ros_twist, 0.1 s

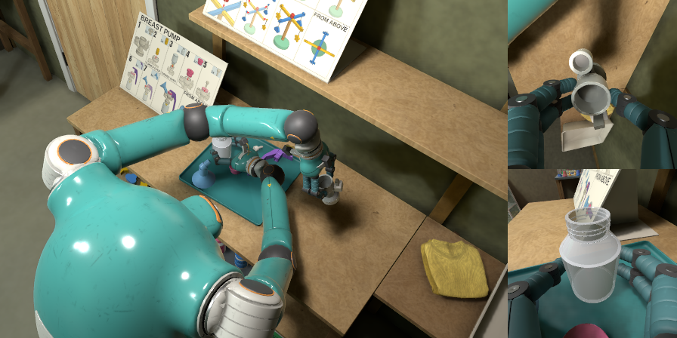R 514 233 49, 16 94 -31, 99 -17 0, 56, tips 0 -38 145, 12 36 147, -12 35 146. L 461 -150 255, 29 -26 -92, 96 12 27, 35, tips 0 26 145, 12 -26 146, -12 -26 146. Base. Camera -212 -392 1176, 51 35 -79, 62 -78 6

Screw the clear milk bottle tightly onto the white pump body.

right_twist: {linear: {x: 0.000, y: 0.000, z: 0.000}, angular: {x: 0.00, y: 0.00, z: 0.00}}
right_gripper: {position: 0.040}
right_thumb: {thumb_x: 0.000, thumb_y: 0.000, thumb_z: 0.000}
right_index: {index_x: 0.000, index_y: -0.024, index_z: -0.002}
right_middle: {middle_x: 0.000, middle_y: -0.016, middle_z: -0.003}
left_twist: {linear: {x: 0.000, y: 0.000, z: 0.000}, angular: {x: 0.00, y: 0.00, z: 0.00}}
left_gripper: {position: 0.020}
left_thumb: {thumb_x: 0.000, thumb_y: 0.000, thumb_z: 0.000}
left_index: {index_x: 0.000, index_y: 0.000, index_z: 0.000}
left_middle: {middle_x: 0.000, middle_y: 0.000, middle_z: 0.000}
cmd_vel: {linear: {x: 0.000, y: 0.000}, angular: {z: 0.00}}
